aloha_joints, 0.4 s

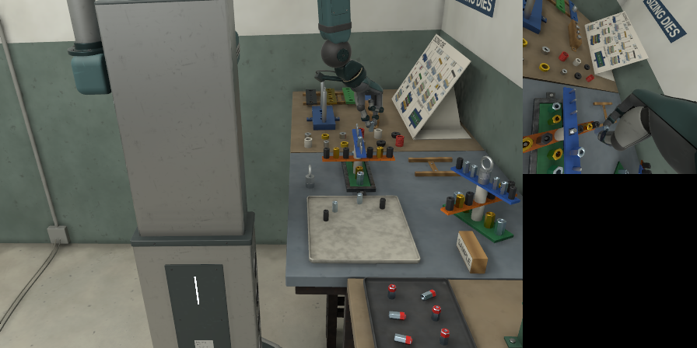R joints 68 55 120 -34 -20, 245 -447 172, -17 -13 -98, 61 -79 0, 1, tips 15 35 124, 16 58 126, 7 45 63. Torso joints 932. Base. Camera -1009 -222 662, 89 6 -46, 5 -100 -4
[1.184, 0.960, 2.098, -0.590, -0.345, 0.01, 0.015, 0.035, 0.124, 0.016, 0.058, 0.126, 0.007, 0.045, 0.063, 0.932, 0.000, 0.000, 0.000]

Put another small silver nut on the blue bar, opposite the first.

[1.074, 0.971, 2.110, -0.615, -0.340, 0.00, 0.016, 0.044, 0.121, 0.017, 0.048, 0.122, 0.007, 0.045, 0.062, 0.932, 0.000, 0.000, 0.000]
